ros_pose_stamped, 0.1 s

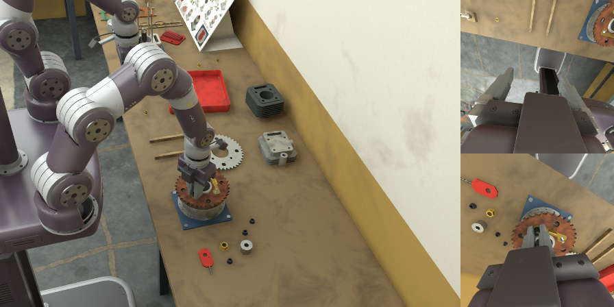R 397 -74 110, 0 1 -100, -57 82 1, 12. L 279 220 307, 1 0 -100, 0 -100 0, 94. Base. Camera 87 -997 1199, 29 66 -69, 94 -32 9
right_pose: {position: {x: 0.3972, y: -0.0740, z: 0.1103}, orientation: {x: -0.297, y: 0.955, z: 0.003, w: 0.000}}
right_gripper: {position: 0.0121}
left_pose: {position: {x: 0.2790, y: 0.2199, z: 0.3069}, orientation: {x: -1.000, y: 0.000, z: -0.003, w: 0.002}}
left_gripper: {position: 0.0940}
base: {forward: 0.0000, left: 0.0000, turn_left: 0.000}

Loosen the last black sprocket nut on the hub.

right_pose: {position: {x: 0.3973, y: -0.0742, z: 0.1106}, orientation: {x: -0.309, y: 0.951, z: -0.001, w: 0.002}}
right_gripper: {position: 0.0000}
left_pose: {position: {x: 0.2792, y: 0.2199, z: 0.3068}, orientation: {x: -1.000, y: 0.000, z: -0.003, w: 0.002}}
base: {forward: -0.0001, left: 0.0001, turn_left: 0.000}
